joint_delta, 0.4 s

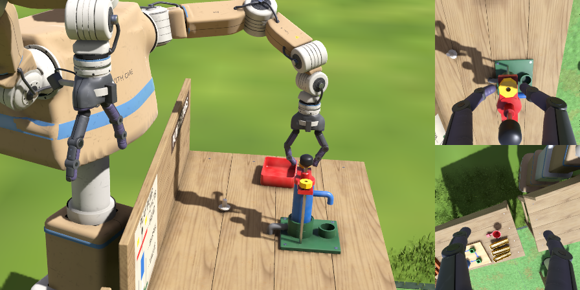R joints -16 146 23 89 -84 52 24, 343 -437 529, 3 0 -100, 0 100 0, 126, tips 0 -74 146, 0 74 147. L joints 101 43 -124 77 -65 13 -34, 437 410 208, 0 0 -100, 93 37 0, 42, tips 0 30 146, 0 -29 146. Torso joints 627. Base. Camera 1000 -1351 1034, -39 83 -40, 90 44 3

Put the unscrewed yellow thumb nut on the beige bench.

L493501510495494496542487t500495500i500504500 B500500500
